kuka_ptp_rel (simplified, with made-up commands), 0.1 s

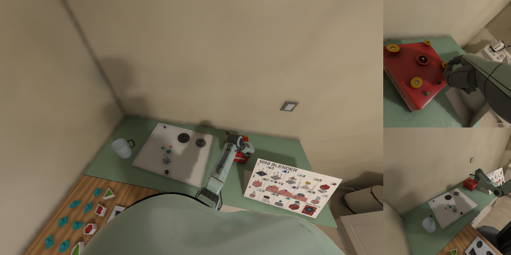R joints 59 19 86 -26 -80 46, 324 -562 143, 0 0 -100, -28 -96 -1, 0, tips 42 93 114, 37 135 144, 7 48 77, -13 45 71. Torso joints 826. Base. Head -29 49. Camera 97 -41 952, 57 -31 -76, -48 -88 0

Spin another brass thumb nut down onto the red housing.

PTP_REL {A1 -1.57, A2 0.32, A3 -0.52, A4 -0.59, A5 -0.60, A6 1.43}
